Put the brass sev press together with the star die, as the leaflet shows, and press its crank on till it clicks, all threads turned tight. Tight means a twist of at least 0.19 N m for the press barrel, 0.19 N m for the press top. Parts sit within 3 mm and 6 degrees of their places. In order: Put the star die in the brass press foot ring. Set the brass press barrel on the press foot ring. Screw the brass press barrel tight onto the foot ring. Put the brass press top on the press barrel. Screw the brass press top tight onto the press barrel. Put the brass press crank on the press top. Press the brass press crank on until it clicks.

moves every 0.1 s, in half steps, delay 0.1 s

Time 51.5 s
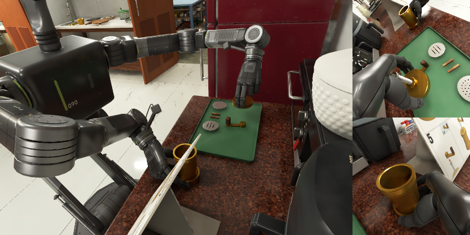C535 R493626357576565497495500400047t516504625i516587625m506545562r490543556l478542551e435560321 L549606423500600500539500592067t516495624i524413625m505413625r490458557l479460552e504567492

L436474426500458500500e492486522
L436480426500458500500t500482499r500499499l500499499e496488511
L436482426500460500500e500488500
L436484426498460500500e503486493
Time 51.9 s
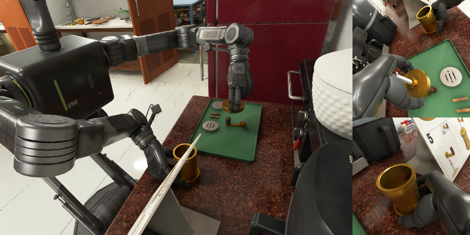C535 R493626357576565497495500400047t516504625i516587625m506545562r490543556l478542551e435560322 L537602408500600501511499599067t515495624i524413625m505413625r490458556l478459551e503564496

L433482423498458500500e507482482
L435482424500458500500e511478470
L435482424500458500500
L436484426500458500500
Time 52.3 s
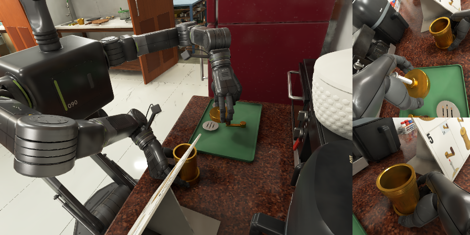C535 R493626357575566497495500400047t516504625i516587625m506545562r490543556l478542551e435560322 L524599392500600501482499598067t515495624i524413625m505413625r490457556l478458551e504561492

L435484424498458500500
L435482424498460500500
L435482424500460500500e512472408
L433484425500458500500e506466399
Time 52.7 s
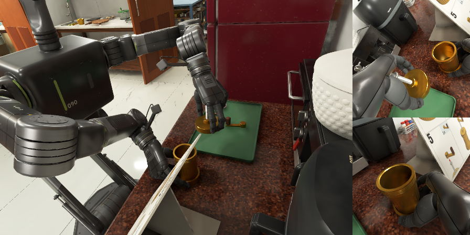C535 R493626357575565497495500400047t516504625i516587625m506545562r490543556l478542551e435560322 L511596377500600500455500589067t515495624i524413625m505413625r490457556l478458551e507556479

L436484426500458500500e499464394
L438482430500458500500
L448490440500458500500
L461494454500458500500
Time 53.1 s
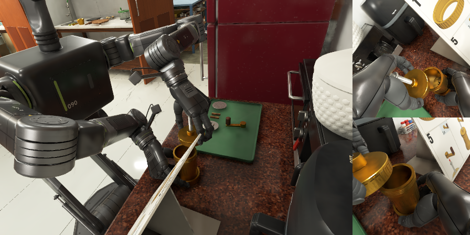C535 R493626357576565497495500400047t516504625i516587625m506545562r490543556l478542551e435560322 L499594362500600500431500572067t515495624i524413625m505413625r490457556l478458551e507549458

L477498472500468500500
L488498488
hold
hold
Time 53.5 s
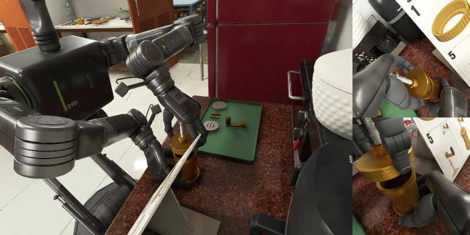C535 R493626357576565497495500400047t516504625i516587625m506545562r490543556l478542551e435560322 L495594357500600500419500558067t515495624i524413625m505413625r490457556l478458551e505547445

L498496502
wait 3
L500496502
hold
hold
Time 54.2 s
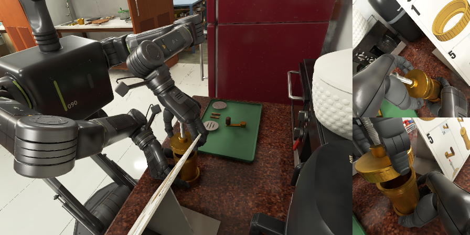C535 R493626357576565497495500400047t516504625i516587625m506545562r490543556l478542551e435560322 L495594357500600500419500559067t515495624i524413625m505413625r490457556l478458551e505547445

hold
L496514501
L494530499
L494530499500498500500
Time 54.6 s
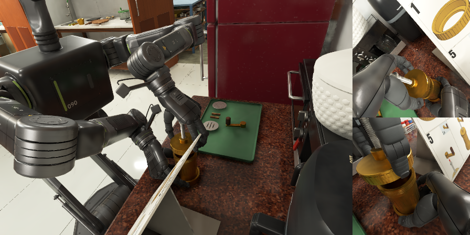C535 R493626357576565497495500400047t516504625i516587625m506545562r490543556l478542551e435560322 L495596357500600500419500559067t515495624i524413625m505413625r490457556l478458551e505548446

L496516499
L498508500
L496508501
L498510500
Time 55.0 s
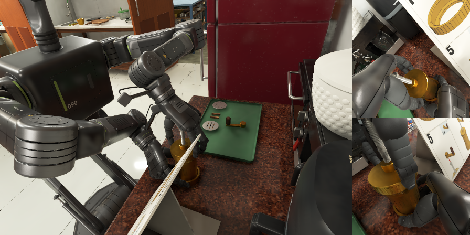C535 R493626357576565497495500400047t516504625i516587625m506545562r490543556l478542551e435560322 L495600357500600500419500558067t515495624i524413625m505413625r490457556l478458551e505551445

L498510500
hold
L496502503
hold
hold
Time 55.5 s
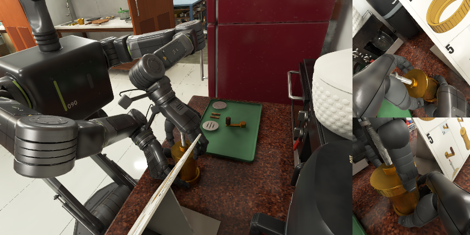C535 R493626357576565497495500400047t516504625i516587625m506545562r490543556l478542551e435560322 L495601357500600500419500558067t515495624i524412625m505413625r490457556l478458551e506552445

L496502501502546500500e508504535
L494502501502590500500
R498498500 L496502503500604500500e515518570
L496502503500598502500e509514551
